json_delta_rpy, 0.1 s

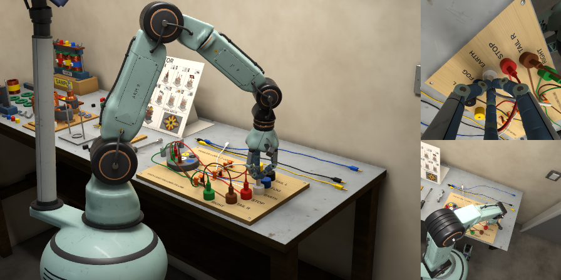R 298 -249 77, -2 10 -100, -24 97 10, 2, tips 0 -7 146, 9 5 146, -9 5 147. Base. Camera -943 -977 782, 75 54 -38, 57 -82 -5

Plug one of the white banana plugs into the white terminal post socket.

{"arm": {"position": {"x": -0.2, "y": -0.1, "z": 4.3}, "grip": 0.10, "thumb": {"thumb_x": 0.0, "thumb_y": -8.2, "thumb_z": 2.1}, "index": {"index_x": 6.9, "index_y": 3.9, "index_z": 1.9}, "middle": {"middle_x": -7.1, "middle_y": 3.9, "middle_z": 2.1}}}
